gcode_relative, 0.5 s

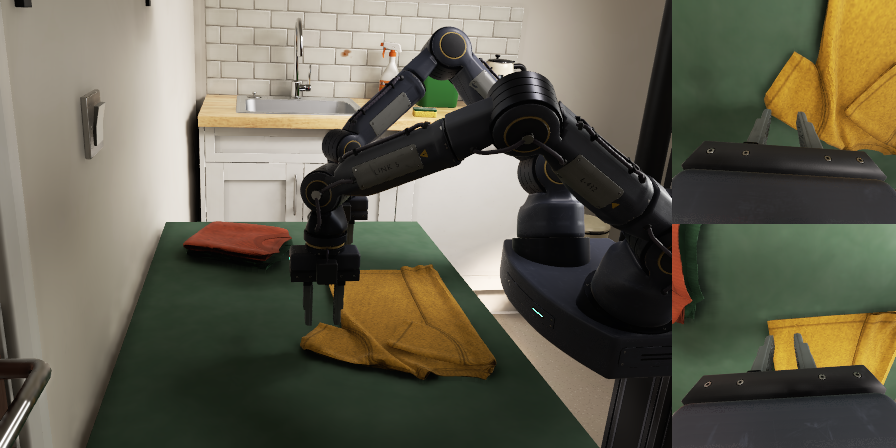R 515 -207 62, -1 0 -100, -100 2 1, 28. L 590 108 63, -1 0 -100, -100 2 1, 36. Base. Camera 726 1060 551, -15 -94 -32, -99 14 4

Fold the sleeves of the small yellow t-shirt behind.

T1 G91 G1 X4.7 Y0.0 Z-11.7 A-0.3 B-0.2 C0.0 S25.8
T2 G91 G1 X5.8 Y-1.2 Z-12.8
